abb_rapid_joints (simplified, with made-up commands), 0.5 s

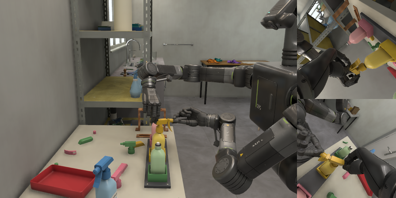R joints 87 44 -79 87 117 -78 -67, 478 -153 197, 7 2 -100, -27 96 0, 0, tips 16 44 124, 21 55 125, 6 50 125, -10 41 61, -22 40 55. L joints 42 -8 -91 103 -48 -83 -16, 380 -183 184, 96 27 4, -27 96 0, 0, tips 14 -45 122, 25 -56 126, 3 -48 124, -10 -42 58, -22 -41 53. Torso joints 297. Base. Camera 481 855 564, 2 -97 -26, -100 -2 0
T_ROB_R: MoveAbsJ [87.0,44.0,-79.0,86.5,117.4,-77.7,-66.5], v10, fine, tool0;
T_ROB_R: g_MoveTo 0.0;
T_ROB_R: Set_thumb [15.6,44.1,124.3];
T_ROB_R: Set_index [21.4,54.9,125.2];
T_ROB_R: Set_middle [5.8,50.5,125.3];
T_ROB_R: Set_ring [-9.9,41.1,60.7];
T_ROB_R: Set_little [-21.8,39.8,55.1];
T_ROB_L: MoveAbsJ [41.7,-8.3,-91.3,102.6,-48.5,-83.3,-16.2], v10, fine, tool0;
T_ROB_L: g_MoveTo 0.0;
T_ROB_L: Set_thumb [13.7,-45.1,121.9];
T_ROB_L: Set_index [24.5,-55.8,125.8];
T_ROB_L: Set_middle [2.9,-48.3,123.7];
T_ROB_L: Set_ring [-10.2,-41.8,58.4];
T_ROB_L: Set_little [-21.9,-40.7,53.1];
Set_torso [296.8];
Set_base [0.0,0.0,0.0];

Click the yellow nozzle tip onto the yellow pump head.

T_ROB_R: MoveAbsJ [86.9,42.7,-79.1,84.5,117.9,-79.7,-67.5], v20, fine, tool0;
T_ROB_R: g_MoveTo 0.4;
T_ROB_R: Set_thumb [18.8,73.8,108.1];
T_ROB_R: Set_index [20.5,38.8,118.2];
T_ROB_R: Set_middle [4.9,36.9,116.7];
T_ROB_R: Set_ring [-9.8,42.7,57.1];
T_ROB_R: Set_little [-21.1,41.2,52.6];
T_ROB_L: MoveAbsJ [41.6,-8.0,-90.9,102.4,-49.1,-84.0,-16.5], v10, fine, tool0;
T_ROB_L: Set_thumb [18.2,-67.3,110.9];
T_ROB_L: Set_index [20.8,-39.3,118.4];
T_ROB_L: Set_middle [4.7,-39.0,118.2];
T_ROB_L: Set_ring [-9.9,-42.9,57.6];
T_ROB_L: Set_little [-20.9,-41.6,52.3];
Set_base [0.1,-0.1,0.0];
